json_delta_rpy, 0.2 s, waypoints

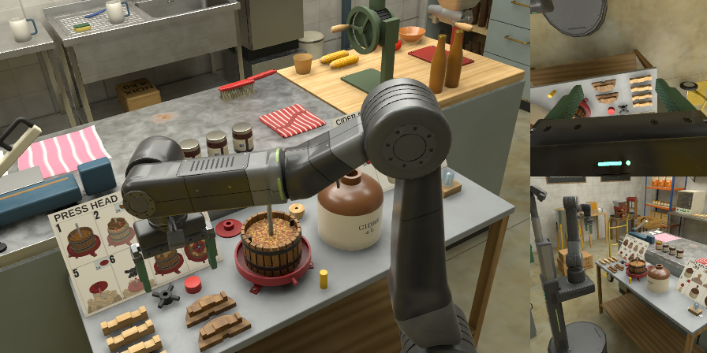R 328 359 1199, 0 0 -100, 0 100 0, 110. Base. Camera -353 458 1828, 77 -31 -55, -41 -91 -7

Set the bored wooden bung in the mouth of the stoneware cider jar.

{"arm": {"position": {"x": 0.1, "y": 0.0, "z": -0.1}, "rotation": {"roll": 0.1, "pitch": 0.0, "yaw": 0.0}}, "base": {"forward": 29.3, "left": -53.3, "turn_left": 0.1}}
